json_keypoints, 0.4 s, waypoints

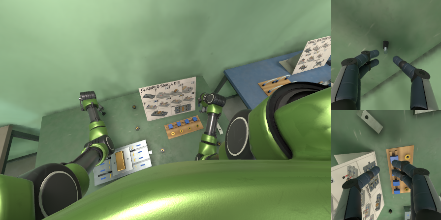R 410 -367 152, 0 0 -100, -100 0 0, 26, tips 0 -22 145, 12 21 147, -12 21 146. L 630 387 99, 0 0 -100, 73 68 0, 30, tips 0 24 146, 12 -23 147, -12 -23 146. Base. Camera 93 -15 938, 42 -11 -90, -25 -97 0
{"right": {"points": [410.0, -367.2, 272.0, 433.1, -366.9, 152.0, 386.8, -366.8, 152.0], "thumb": [0.0, -22.3, 145.2], "index": [11.5, 21.4, 146.6], "middle": [-11.5, 20.7, 146.2]}, "left": {"points": [630.2, 387.0, 218.5, 648.2, 404.0, 98.5, 611.7, 369.8, 98.6], "thumb": [0.0, 24.3, 145.6], "index": [11.5, -23.1, 146.6], "middle": [-11.5, -22.6, 146.5]}, "base": [0.0, 0.0, 0.000]}

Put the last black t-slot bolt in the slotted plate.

{"right": {"points": [410.0, -367.1, 272.1, 433.2, -366.8, 152.1, 386.7, -366.7, 152.1], "thumb": [0.0, -22.9, 145.8], "index": [11.5, 22.4, 146.8], "middle": [-11.5, 20.8, 146.2]}, "left": {"points": [628.8, 385.0, 176.5, 643.2, 400.2, 56.5, 614.3, 371.2, 56.4], "thumb": [0.0, 17.8, 144.3], "index": [11.5, -18.2, 145.9], "middle": [-11.5, -17.7, 145.7]}, "base": [0.1, 0.0, 0.000]}
